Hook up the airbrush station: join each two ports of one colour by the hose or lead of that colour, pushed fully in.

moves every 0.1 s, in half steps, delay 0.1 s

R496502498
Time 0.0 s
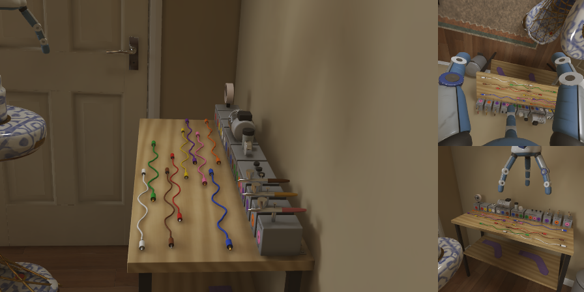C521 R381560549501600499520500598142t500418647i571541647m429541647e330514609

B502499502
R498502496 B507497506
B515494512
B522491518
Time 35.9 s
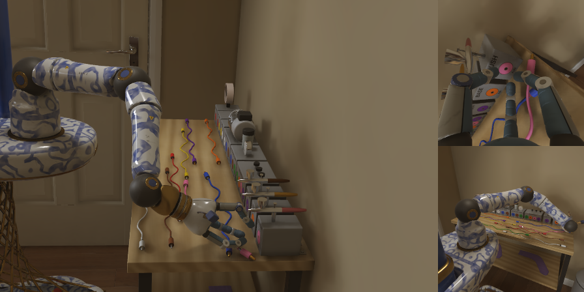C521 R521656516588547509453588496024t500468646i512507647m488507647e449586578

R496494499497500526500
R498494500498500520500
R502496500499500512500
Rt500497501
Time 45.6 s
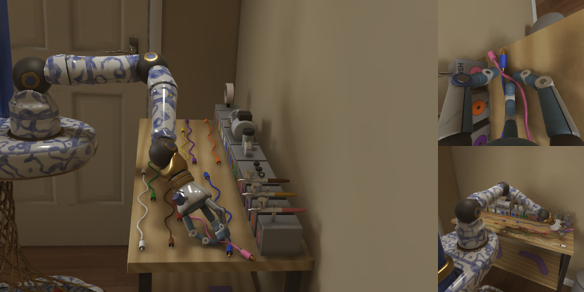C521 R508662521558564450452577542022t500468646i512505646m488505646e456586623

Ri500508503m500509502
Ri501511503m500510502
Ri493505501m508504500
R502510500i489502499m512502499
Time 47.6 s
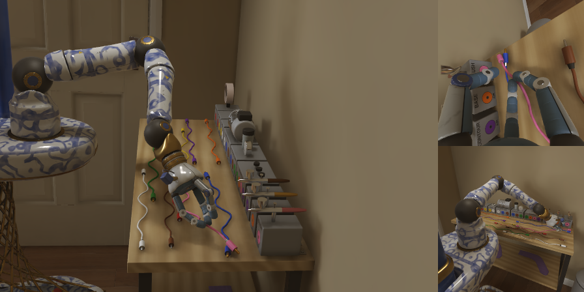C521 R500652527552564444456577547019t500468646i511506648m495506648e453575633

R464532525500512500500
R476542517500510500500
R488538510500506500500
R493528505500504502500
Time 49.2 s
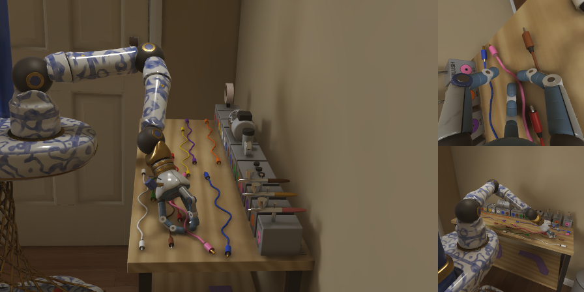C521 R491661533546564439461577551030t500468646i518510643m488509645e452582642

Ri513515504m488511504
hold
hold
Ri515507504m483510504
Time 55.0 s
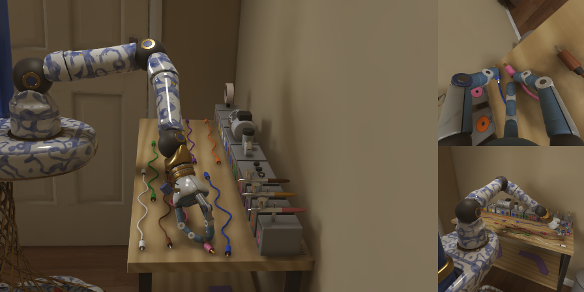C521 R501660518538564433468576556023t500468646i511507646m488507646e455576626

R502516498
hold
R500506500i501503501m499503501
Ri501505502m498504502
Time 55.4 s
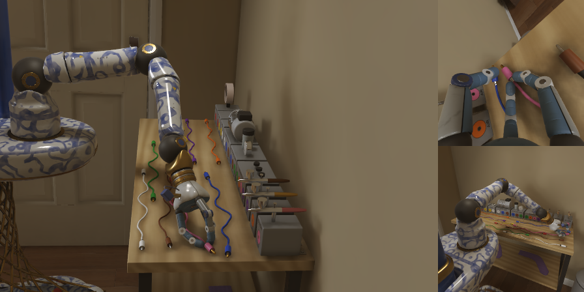C521 R501662517538564433468577556022t500468646i511505646m489505646e455579625

Ri501506503m497506503
R495502503500498500500i502508503m496507504
R492500507500496500500i503509503m496508504
R492504507500496500500
R493510505
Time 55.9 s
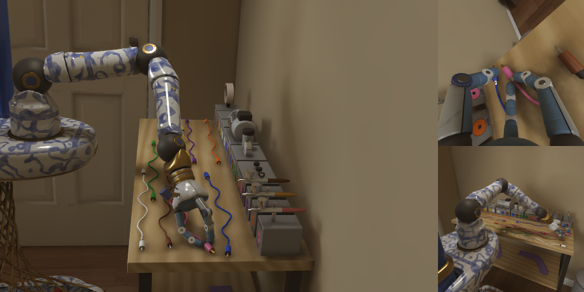C521 R500661518539564434467577555025t500468646i511508647m487507648e455580626

hold
hold
Ri501499499m504501496
Ri502499498m505502495
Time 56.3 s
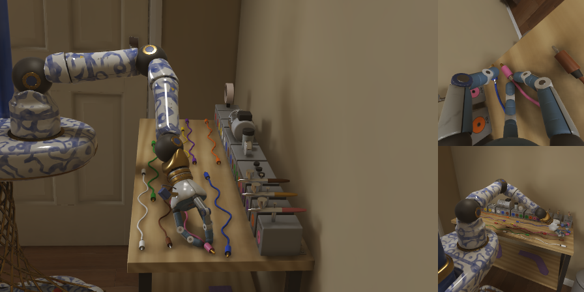C521 R500661518540564434467577555025t500468646i511507647m486506649e455581627

Ri493495496m510498495
Ri487493495m516494494
Ri486494496m513495498
Ri491497497m511495497
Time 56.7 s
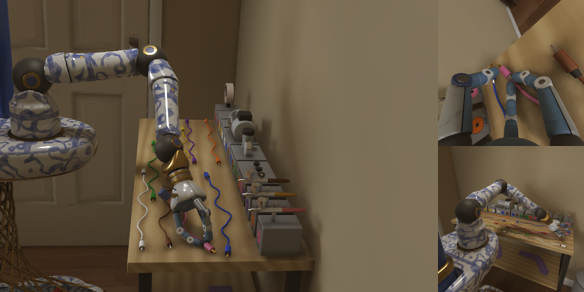C521 R500662518540564434467577555018t500468646i510503645m493504644e455581627

Ri493500497m505499498
Ri493501497m503500498
hold
R500502500500498500500m503500498
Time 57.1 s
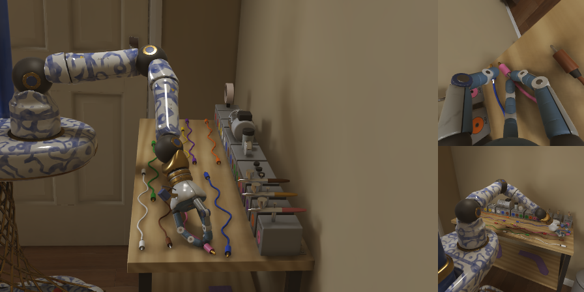C521 R500662518539564434467577555017t500468646i510501647m493502646e455581627

hold
hold
R500486500
R500468500
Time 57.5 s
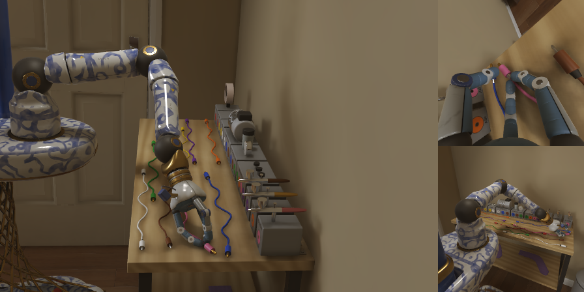C521 R500662518540564435466577555018t500468646i510502647m492503646e455581627

R500464502
R500470500
R500484500
hold
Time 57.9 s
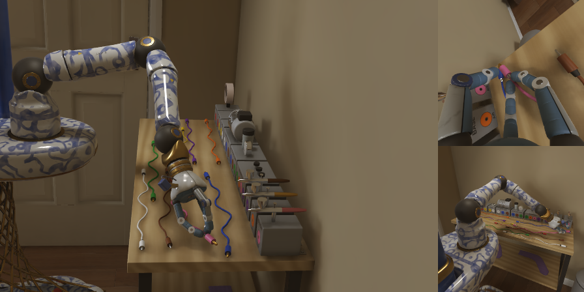C521 R500655519540564435466577555018t500468646i510502647m492503646e454574627

hold
R513498495498496500500
R525494489497488497500
R521496488498476498500
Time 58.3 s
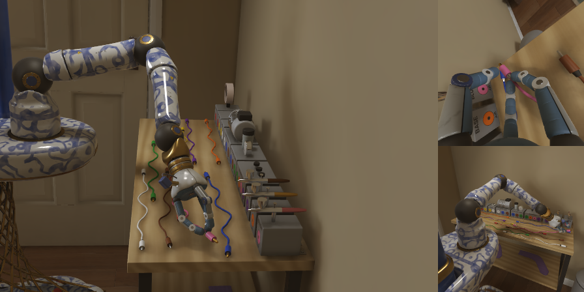C521 R501654518541564435466577554018t500468646i510502647m492503646e454573626

R510498492498468498500
R504500491498464498500
R506502491498462498500
R506504491500462498500
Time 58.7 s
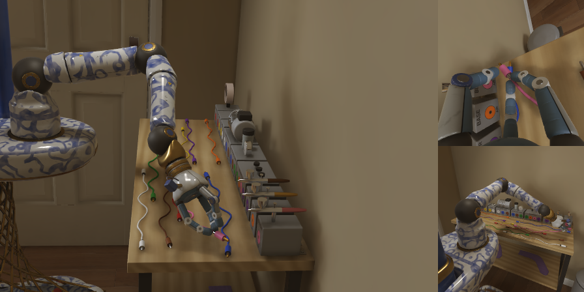C521 R504652516555562444456578544018t500468646i510502647m492503646e455580624

R506504493500462498500e505518456
R506504493500460498500
R508504493500460498500
R508506493501462496500
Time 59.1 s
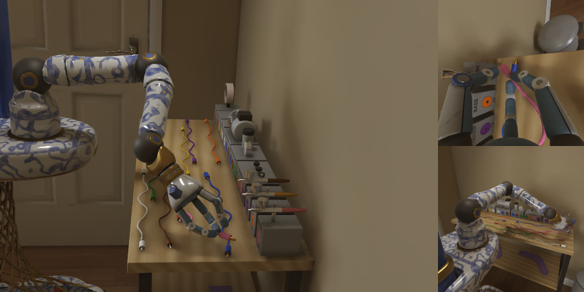C521 R506653515569562462446579529018t500468646i510502647m492503646e457584614

R508506493501462496500
R508506493500462498500
R509506494500462498500
R511506494500462498500
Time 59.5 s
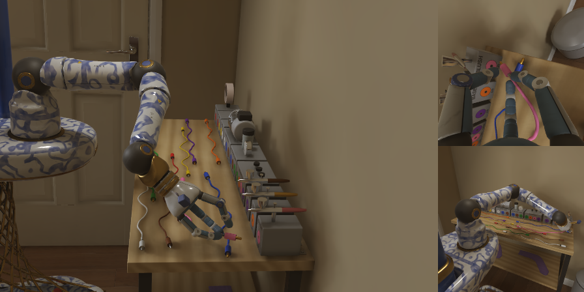C521 R508654515578561483441579513018t500468646i510502647m492503646e456588602

R511506494500466498500
R519506496501476496500
R527508500499486494500
R520508500
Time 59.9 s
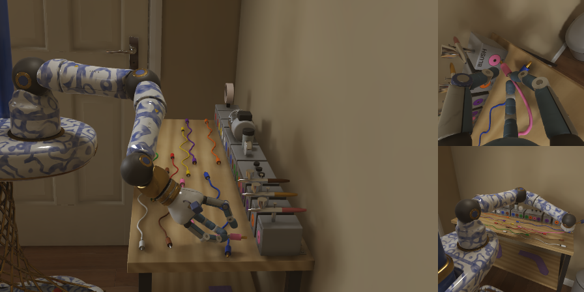C521 R512655514581559503441581498018t500468646i510502647m492503646e453592589

R506504499500500498500
hold
hold
hold
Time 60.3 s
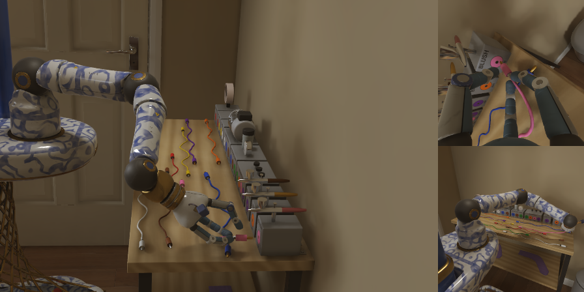C521 R514655514581558504442581497018t500468646i510502647m492503646e453592588

R505502507
R510502512
R514502511
R515502507
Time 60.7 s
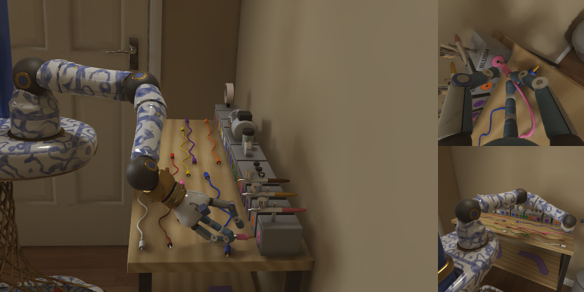C521 R515655516581558504442582497018t500468646i510502647m492503646e454592589

R511504506
R507506506
R505506503
R505506503
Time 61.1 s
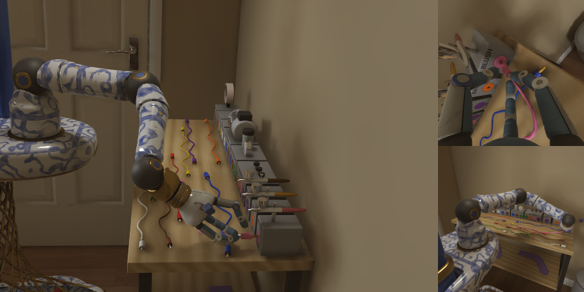C521 R517656517581558504442581497018t500468646i510502647m492503646e454592590

R505506503
R507506504
R506504501500498500500
R507500497500494502500
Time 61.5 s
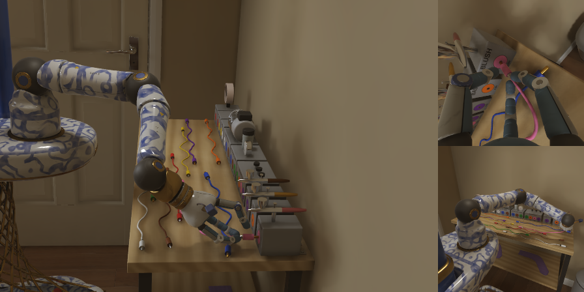C521 R519657518581558504442581497018t500468646i510502647m492503646e454593591

R508498493499490504500
R508496493499488506500i491498495
R508496491499486506500i486497492
R509498494501488506500i482496489
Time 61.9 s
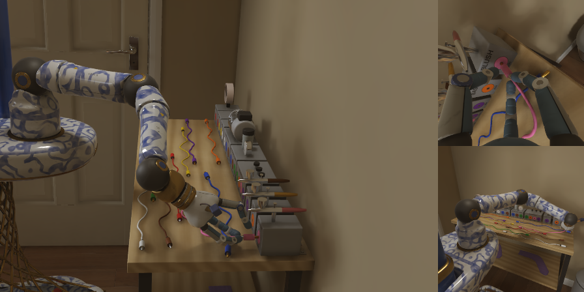C521 R519656517579560508440580493018t500468646i509504647m492505646e453594587

R507500495501492504500i479494486
Ri478494485
Ri478494485
Ri478494485
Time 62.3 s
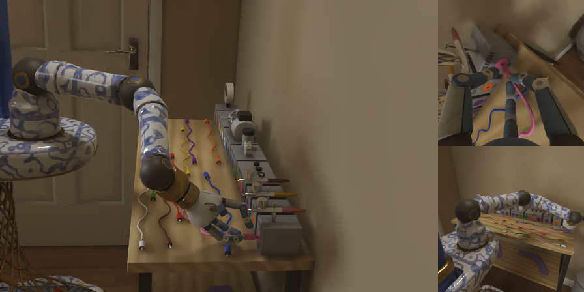C521 R520656516576563513438578489017t500468646i506503645m491504645e451594583

R506502501499500496500m506498499
R510504500502500482500i478494485
R512506501506500471500
R514506501507500465500
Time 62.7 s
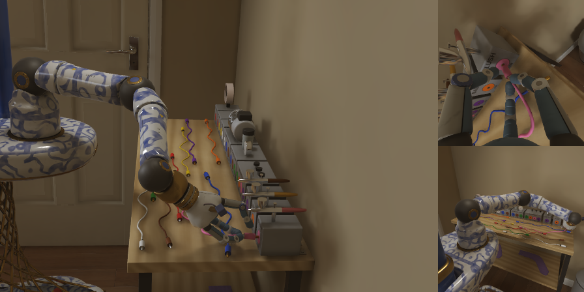C521 R520655516580559514442581490017t500468646i506503645m490504645e451595583

R516504501506500462500e492524482
R520506504503500474500i478494485m511497498
R523506505m514497497
Rm514499499
